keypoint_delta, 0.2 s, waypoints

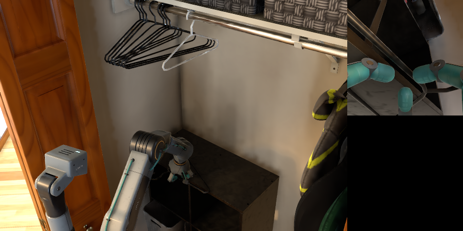R -41 1241 1398, -9 92 37, -96 -18 20, 24, tips 0 -22 133, 16 9 133, -16 10 133. Camera 2158, -3 54 84, 100 5 0

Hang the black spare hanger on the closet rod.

R499509500496499500504500499t500502500i498499499m501499500
